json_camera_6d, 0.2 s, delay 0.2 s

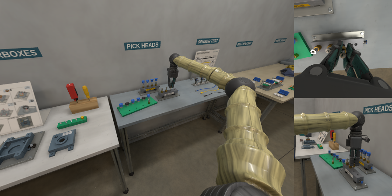R 217 -115 996, -1 83 55, 100 -1 4, 14. Camera 1425, 0 -83 -55
{"arm": {"position": [0.217, -0.115, 0.996], "rotation": [-0.038, -0.552, 0.833, 0.999, -0.014, 0.036], "gripper": 0.014}}

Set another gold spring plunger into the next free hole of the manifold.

{"arm": {"position": [0.219, -0.097, 1.008], "rotation": [-0.037, -0.552, 0.833, 0.999, -0.013, 0.036], "gripper": 0.000}}
